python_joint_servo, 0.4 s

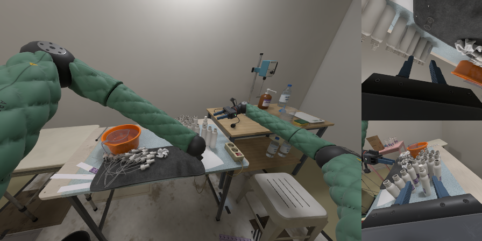R joints 66 57 -59 73 148 -79 98, 879 -414 162, 1 97 -25, 100 -1 0, 52. L joints 116 6 -121 121 42 -84 -38, 697 -139 133, 88 1 -48, -13 97 -22, 42. Torso joints 475. Camera 153 -22 542, 87 -15 -47, -17 -98 0
right.servo_j([1.149, 0.990, -1.036, 1.269, 2.586, -1.387, 1.711])
right.gripper.move(0.052)
left.servo_j([2.026, 0.109, -2.112, 2.107, 0.728, -1.466, -0.656])
left.gripper.move(0.042)
torso.move(0.475)

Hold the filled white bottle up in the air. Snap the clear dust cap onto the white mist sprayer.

right.servo_j([1.142, 0.980, -1.042, 1.258, 2.577, -1.394, 1.699])
left.servo_j([1.993, -0.037, -2.240, 2.085, 0.629, -1.528, -0.722])
